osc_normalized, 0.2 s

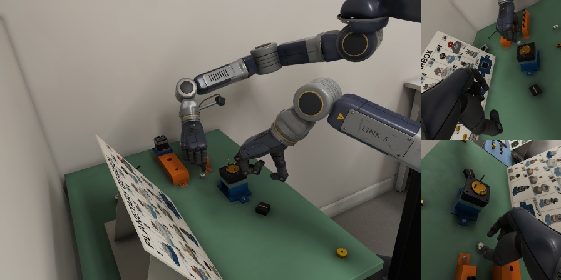R 528 -359 51, -1 1 -100, 31 95 1, 10, tips 15 28 124, 16 63 125, 6 44 73, -10 40 65, -22 39 59. L 509 -60 171, 0 0 -100, -57 82 0, 27, tips 16 -18 107, 16 -76 108, 6 -44 74, -10 -40 66, -22 -39 60. Base. Camera 846 462 607, -35 -81 -47, -90 44 -9

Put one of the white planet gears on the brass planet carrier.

[0.014, -0.022, -0.039, -0.008, -0.018, 0.051, 0.71, -0.006, -0.061, 0.011, -0.012, 0.072, 0.017, 0.000, 0.000, 0.020, 0.000, -0.006, 0.019, 0.006, -0.006, 0.013, 0.000, 0.000, 0.000, 0.000, 0.000, 0.000, 0.44, 0.000, 0.000, 0.000, 0.000, 0.000, 0.000, 0.000, 0.000, 0.000, 0.000, 0.000, 0.000, 0.000, 0.000, 0.000, 0.000, 0.000, 0.000]
